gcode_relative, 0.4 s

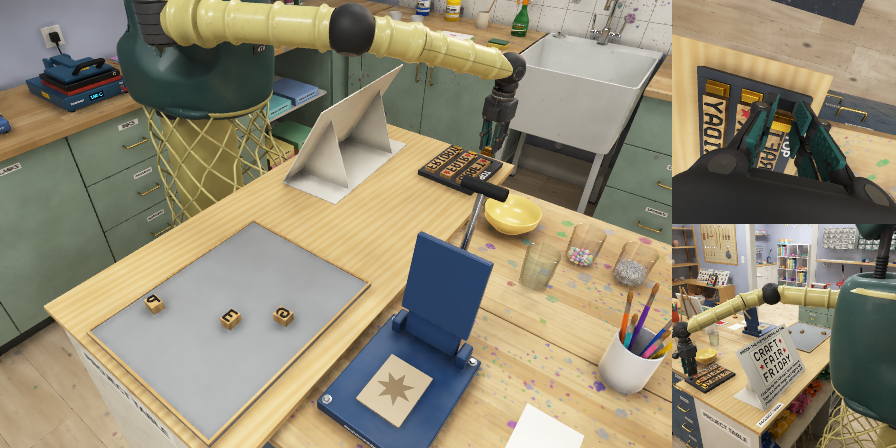R 869 251 78, -1 0 -100, 99 -15 -1, 25. Base. Camera 1159 -1074 770, -43 66 -62, 84 54 0

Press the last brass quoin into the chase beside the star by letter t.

G91 G1 X1.8 Y18.8 Z-8.1 A-0.3 B0.0 C0.6 S16.2
